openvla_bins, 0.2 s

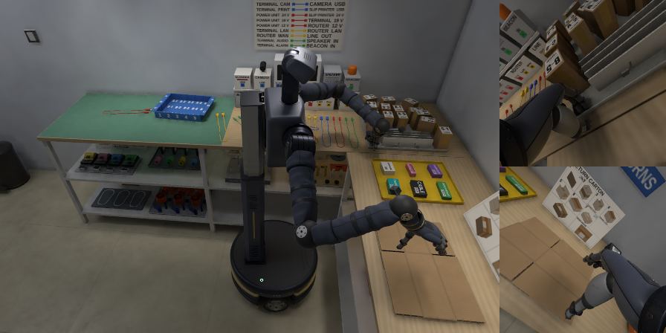R 546 256 1060, 3 78 62, 100 -3 -1, 96, tips 15 -12 123, 21 106 124, 4 106 125, -13 107 122, -28 104 102. L 692 -111 1824, 3 78 62, -12 62 -78, 21, tips 15 -29 124, 24 -66 125, 6 -65 125, -10 -42 64, -21 -39 59. Base. Camera 1091, -3 -78 -62

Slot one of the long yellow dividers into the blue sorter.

128 128 128 128 128 128 255 128 128 128 128 128 128 128 128 128 128 128 128 128 128 128 128 112 116 128 128 128 54 128 128 128 128 129 128 128 128 128 128 128 128 128 128 129 128 128 128
